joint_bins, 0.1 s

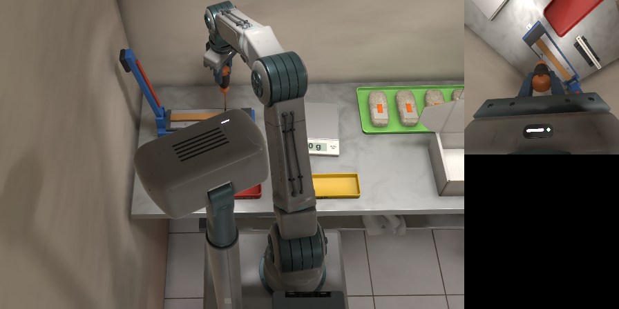R joints -8 31 13 86 -7 61 -32, 597 171 1097, 3 3 -100, -81 59 0, 31. Torso joints 588. Base. Camera -448 110 2315, 54 2 -84, 0 -100 -3

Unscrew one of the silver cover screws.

135 130 138 127 123 130 87 50 128 128 128 128
